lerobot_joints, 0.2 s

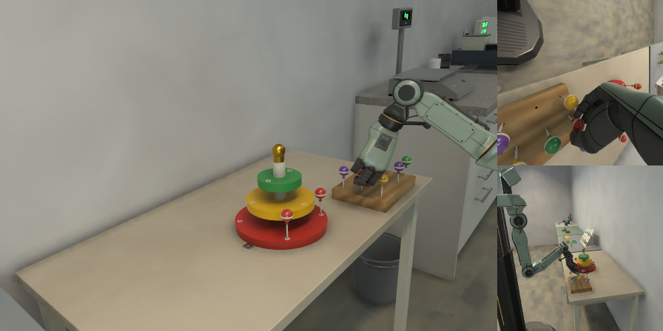R joints -22 -3 127 10 -99 -107, 473 159 96, 67 -19 -72, -35 77 -53, 25, tips 20 34 148, 30 78 150, 8 79 149, -14 48 79. Torso joints 673. Camera -224 1068 547, 76 -55 -35, -60 -80 -6
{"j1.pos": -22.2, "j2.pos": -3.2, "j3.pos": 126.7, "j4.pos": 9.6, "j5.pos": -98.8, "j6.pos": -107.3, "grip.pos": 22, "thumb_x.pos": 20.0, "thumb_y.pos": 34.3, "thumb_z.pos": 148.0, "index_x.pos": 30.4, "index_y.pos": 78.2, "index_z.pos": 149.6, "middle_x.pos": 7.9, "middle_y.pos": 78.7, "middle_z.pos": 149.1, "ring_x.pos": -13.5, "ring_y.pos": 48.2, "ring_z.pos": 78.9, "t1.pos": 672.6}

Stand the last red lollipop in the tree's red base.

{"j1.pos": -22.2, "j2.pos": -3.2, "j3.pos": 126.7, "j4.pos": 9.5, "j5.pos": -98.7, "j6.pos": -107.4, "grip.pos": 6, "thumb_x.pos": 20.8, "thumb_y.pos": 47.4, "thumb_z.pos": 145.3, "index_x.pos": 29.4, "index_y.pos": 71.2, "index_z.pos": 147.7, "middle_x.pos": 7.7, "middle_y.pos": 72.3, "middle_z.pos": 147.3, "ring_x.pos": -13.5, "ring_y.pos": 48.2, "ring_z.pos": 74.8, "t1.pos": 672.6}
